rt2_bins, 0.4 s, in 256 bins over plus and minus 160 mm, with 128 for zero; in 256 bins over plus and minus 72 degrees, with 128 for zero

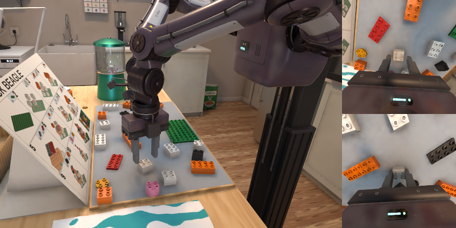R 511 -59 28, 0 0 -100, -14 -99 0, 31. L 524 181 53, 0 -1 -100, -95 -31 0, 44. Base. Camera 614 698 410, -26 -87 -41, -96 27 5

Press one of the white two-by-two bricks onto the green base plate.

0 127 128 135 128 128 128 255 128 128 128 128 128 128 152 128 128 128
